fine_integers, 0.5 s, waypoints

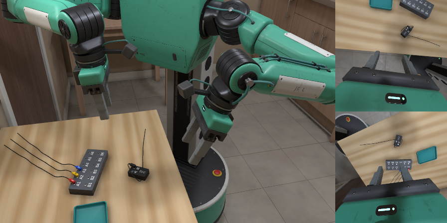R 557 126 188, -7 10 -99, 82 58 0, 48. L 519 345 134, 26 -31 -91, -76 -65 1, 66. Camera 994 575 578, -71 -44 -55, -53 85 1
55654,12571,18773,-13936,-26892,-866,4807,51901,34519,13374,26432,-12092,5559,6605

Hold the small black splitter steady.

54937,16468,13789,-18477,-23750,-1674,3308,53641,28380,9372,22704,-15197,6692,5506
